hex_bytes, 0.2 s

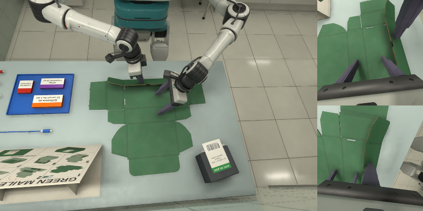R -18 734 456, 17 98 2, -10 0 100, 0. L 69 763 357, -43 90 -4, -8 0 100, 89. Base. Camera 781, 8 91 41, 100 -9 0

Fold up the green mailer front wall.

800800800800800800FF78008008008008008004C0800800800
